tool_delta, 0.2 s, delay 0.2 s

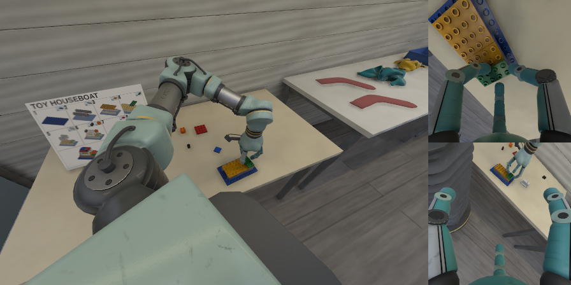R 394 300 22, -58 56 59, 73 2 69, 142, tips 0 -82 147, 71 41 147, -71 41 147. L 140 516 369, 0 100 2, -45 -2 89, 34, tips 0 25 147, 22 -13 146, -22 -13 147. Base. Camera 575, 0 75 66, 100 0 0

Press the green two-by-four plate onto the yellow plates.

R500500500 L501485496500500500485t500492499i493505500m507505500 B500500500
